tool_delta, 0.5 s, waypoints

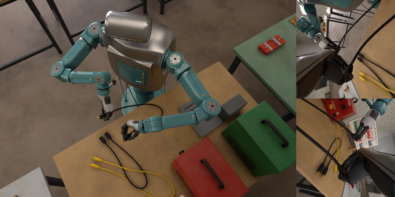R -259 1136 417, -39 87 -29, 51 -6 -86, 18, tips 15 29 124, 21 61 126, 4 63 124. L -120 1105 286, -41 77 -49, 66 -12 -74, 18, tips 17 -32 124, 19 -66 124, 4 -63 126. Base. Camera 1334, -1 91 41, 100 1 0

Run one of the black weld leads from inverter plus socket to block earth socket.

R413443436489493472485t502521493i499485494m500495498 L468484420491502483485t499482494i500510497m500509497 B500500500
